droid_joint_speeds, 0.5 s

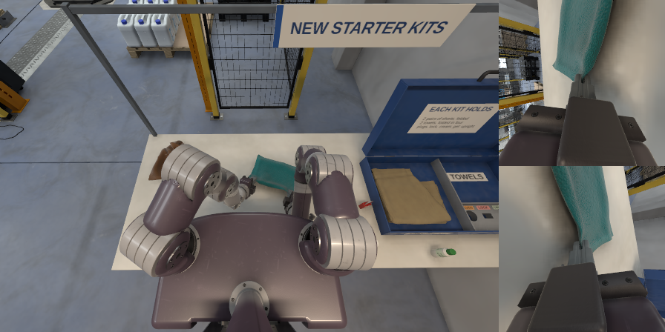R joints 2 93 32 96 1 -93 -73, 346 -204 831, 77 -5 -63, 59 -31 74, 4. L joints -31 65 85 28 0 -50 -79, 417 -21 833, 68 -40 -62, -62 14 -77, 4. Torso joints 905. Base. Head 0 62. Camera 6 -1 1761, 47 0 -88, 0 -100 0

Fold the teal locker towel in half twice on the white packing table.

[0.00, 0.09, -0.09, 0.06, -0.01, -0.08, 0.00, 1.00, -0.01, 0.03, -0.02, 0.05, 0.00, -0.09, 0.02, 1.00, -0.003, 0.000, 0.000, 0.000, 0.00, 0.00]
